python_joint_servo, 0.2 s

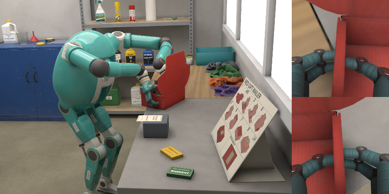R joints 95 51 -82 113 -136 84 7, 552 -121 821, 56 -13 -82, -15 -99 5, 5, tips 0 -13 129, 12 10 126, -12 8 131. L joints 94 52 -82 109 -139 71 -9, 587 101 819, 61 -3 -80, -12 -99 -6, 4, tips 0 12 129, 12 -10 129, -12 -9 131. Torso joints 416. Base. Camera 1409 -1762 1463, -47 83 -30, 88 48 -4
right.servo_j([1.662, 0.892, -1.430, 1.972, -2.369, 1.471, 0.130])
right.gripper.move(0.005)
right.move_thumb(0.000, -0.013, 0.129)
right.move_index(0.012, 0.010, 0.126)
right.move_middle(-0.012, 0.008, 0.131)
left.servo_j([1.644, 0.915, -1.430, 1.895, -2.425, 1.237, -0.153])
left.gripper.move(0.004)
left.move_thumb(0.000, 0.012, 0.129)
left.move_index(0.012, -0.010, 0.129)
left.move_middle(-0.012, -0.009, 0.131)
torso.move(0.416)
base.move(0.000, 0.000, 0.000)

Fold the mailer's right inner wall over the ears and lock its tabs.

right.servo_j([1.641, 0.864, -1.467, 1.977, -2.485, 1.483, 0.181])
right.gripper.move(0.000)
right.move_thumb(0.000, -0.006, 0.125)
right.move_index(0.012, 0.011, 0.127)
right.move_middle(-0.012, -0.009, 0.123)
left.servo_j([1.618, 0.905, -1.450, 1.898, -2.508, 1.232, -0.116])
left.gripper.move(0.000)
left.move_thumb(0.000, -0.005, 0.116)
left.move_index(0.012, 0.001, 0.122)
left.move_middle(-0.012, 0.010, 0.120)
torso.move(0.414)
